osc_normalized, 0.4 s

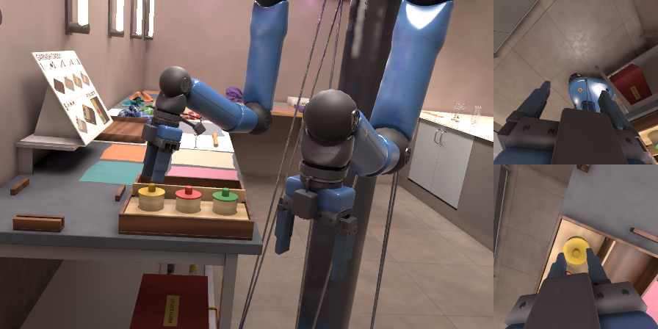R 437 -220 977, 21 -3 -98, -17 -99 0, 40. L 496 269 984, 0 0 -100, 0 -100 0, 94. Base. Camera 1032 581 1286, -73 -63 -26, -67 74 10

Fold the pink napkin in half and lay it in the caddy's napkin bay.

[-0.002, 0.000, 0.048, 0.000, 0.000, 0.000, 0.14, 0.000, 0.000, 0.000, 0.000, 0.000, 0.000, -1.00, 0.000, 0.000, 0.000]
